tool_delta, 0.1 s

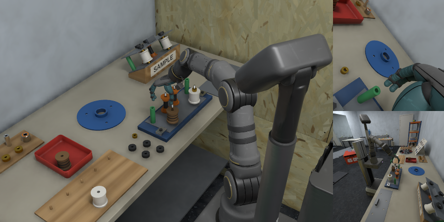R -31 869 1205, 0 100 0, -90 0 44, 57, tips 13 4 105, 20 74 106, 6 74 105. Base. Camera 1012, -1 61 79, 100 2 0

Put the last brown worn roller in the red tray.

R472475509500500500500t500500500i500500500m500500500 B500500500
